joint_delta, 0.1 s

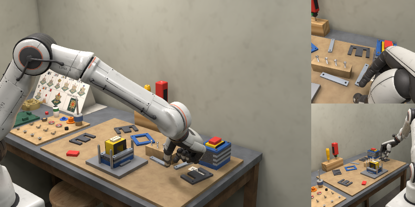R joints 53 28 95 34 66 -82, 550 -341 868, 4 44 -90, 99 -16 -3, 6, tips 22 47 176, 22 86 177, 9 62 105, -14 57 94, -30 56 84. Torso joints 407. Base. Camera -415 -1049 1496, 73 59 -33, 62 -78 -2

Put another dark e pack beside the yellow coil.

R524589376487551527502t500500501i500500501m499500500r499500500l501500500 B500500500
